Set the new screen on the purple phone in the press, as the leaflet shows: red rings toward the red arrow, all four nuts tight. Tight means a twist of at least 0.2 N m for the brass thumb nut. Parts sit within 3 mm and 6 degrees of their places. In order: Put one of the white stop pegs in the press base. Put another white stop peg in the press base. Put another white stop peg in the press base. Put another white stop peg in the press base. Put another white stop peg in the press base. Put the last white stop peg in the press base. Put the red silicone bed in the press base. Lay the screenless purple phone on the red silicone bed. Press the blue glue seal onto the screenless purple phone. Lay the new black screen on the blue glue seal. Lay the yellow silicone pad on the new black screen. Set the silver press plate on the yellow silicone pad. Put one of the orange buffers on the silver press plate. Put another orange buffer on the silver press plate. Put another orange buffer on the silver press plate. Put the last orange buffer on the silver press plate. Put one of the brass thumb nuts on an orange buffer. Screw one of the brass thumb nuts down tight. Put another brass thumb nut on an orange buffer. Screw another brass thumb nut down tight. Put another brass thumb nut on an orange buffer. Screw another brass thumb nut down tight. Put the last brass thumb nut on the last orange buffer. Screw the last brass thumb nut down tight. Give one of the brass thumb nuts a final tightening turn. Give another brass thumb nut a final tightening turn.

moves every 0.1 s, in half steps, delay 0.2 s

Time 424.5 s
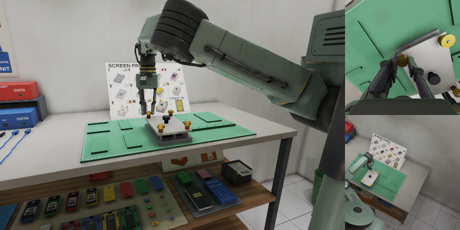C516 R477551439499600500598501482023e505489353

R500500500500610500500e487530499
R500500500500608500500
R502500501500608500500
R502500501500608500500
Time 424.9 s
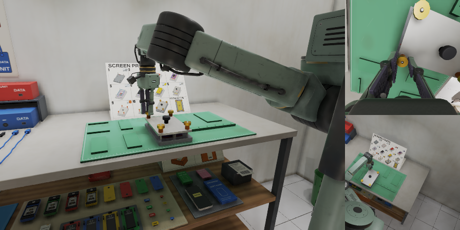C516 R477551439499600500556501417023e502494352

R502500501498610499500
R502500501498612499500
R502500501500612500500
R502500501501612498500
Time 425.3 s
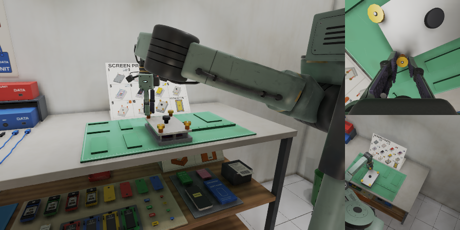C516 R477551439500600500482500402023e501499352

R502500501498612499500
R502500501500610500500
R503500499500608500500
R503500499500610500500
